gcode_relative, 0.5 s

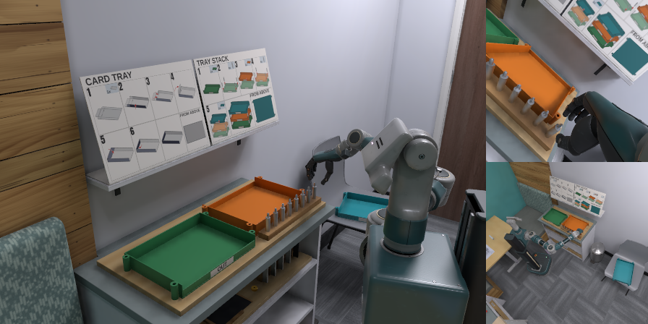R 277 -730 921, 19 -4 -98, 96 -21 20, 34, tips 15 22 124, 21 71 125, 4 71 126, -13 72 122, -27 74 109. Base. Camera 161 766 1566, 24 -90 -36, -97 -26 0

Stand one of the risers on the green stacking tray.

G91 G1 X2.3 Y1.5 Z-4.7 A0.0 B0.0 C0.0 S25.1
M100 (thumb) 0.1 5.4 0.0
M100 (index) 0.0 -5.1 0.0
M100 (middle) 0.2 -4.9 0.3
M100 (ring) 0.0 -5.9 0.0
M100 (little) 0.6 -5.2 0.2
